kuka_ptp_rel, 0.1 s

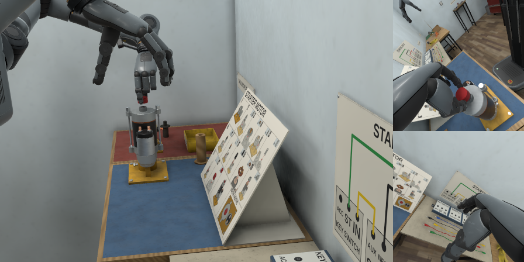R joints 57 79 -17 111 -102 96 -141, 503 -219 1285, 0 0 -100, 100 0 0, 96, tips 17 -13 122, 29 106 123, 6 107 125, -18 107 121. L joints 49 115 -76 96 -29 73 70, 405 425 1088, 1 0 -100, -8 100 0, 14, tips 17 -26 123, 25 -68 125, 6 -45 63, -14 -43 56. Torso joints 736. Base. Camera 675 -1080 1461, -7 95 -31, 100 6 -5

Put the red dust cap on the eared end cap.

R: PTP_REL {A1 0.15, A2 -0.16, A3 -0.18, A4 -0.14, A5 -0.13, A6 0.04, A7 -0.03}
L: PTP_REL {A1 -0.18, A2 -0.41, A3 -0.14, A4 -0.36, A5 0.07, A6 0.07, A7 -0.15}
L: GRIP(0.2)
